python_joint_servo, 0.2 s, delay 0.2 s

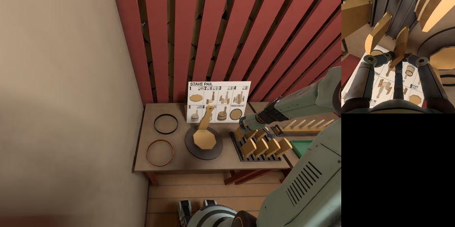R joints 31 17 118 28 24 -145, 422 -227 141, 31 -4 -95, 1 100 -4, 9, tips 0 -17 147, 7 7 145, -9 7 145. Torso joints 273. Base. Camera 51 208 700, 65 -1 -76, -2 -100 0
arm.servo_j([0.547, 0.289, 2.062, 0.490, 0.418, -2.526])
arm.gripper.move(0.009)
arm.move_thumb(0.000, -0.017, 0.147)
arm.move_index(0.007, 0.007, 0.145)
arm.move_middle(-0.009, 0.007, 0.145)
torso.move(0.273)
base.move(0.000, 0.000, 0.000)

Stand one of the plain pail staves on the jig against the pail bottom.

arm.servo_j([0.551, 0.159, 1.999, 0.331, 0.586, -2.290])
arm.gripper.move(0.000)
arm.move_thumb(0.000, -0.004, 0.141)
arm.move_index(-0.002, -0.002, 0.139)
arm.move_middle(-0.001, -0.001, 0.140)
